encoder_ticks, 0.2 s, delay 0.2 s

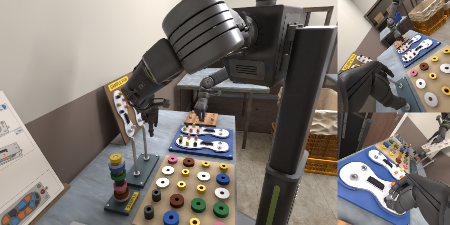R joints 43 49 -84 103 88 -47 -66, 344 -118 76, 1 0 -100, -27 96 -1, 12, tips 13 27 104, 20 52 105, 5 52 105, -8 34 49, -18 33 44. L joints 72 114 -105 133 108 -36 -59, 263 341 238, 0 0 -100, -54 84 0, 38, tips 13 -5 104, 12 -73 105, 5 -36 63, -9 -33 55, -18 -33 50. Torso joints 875. Base. Camera -195 779 572, 61 -69 -40, -76 -65 -3
2542,2608,1090,3218,3050,1508,1292,12,13,27,104,20,52,105,5,52,105,-8,34,49,-18,33,44,2872,3339,850,3562,3279,1637,1378,38,13,-5,104,12,-73,105,5,-36,63,-9,-33,55,-18,-33,50,875,0,0,2048

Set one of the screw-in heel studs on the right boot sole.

2591,2446,974,3264,3011,1324,1135,1,14,37,101,19,46,103,5,46,102,-8,34,48,-18,34,43,2873,3341,851,3563,3280,1636,1378,37,12,-4,104,12,-74,105,5,-36,63,-9,-33,55,-18,-33,50,874,0,0,2048
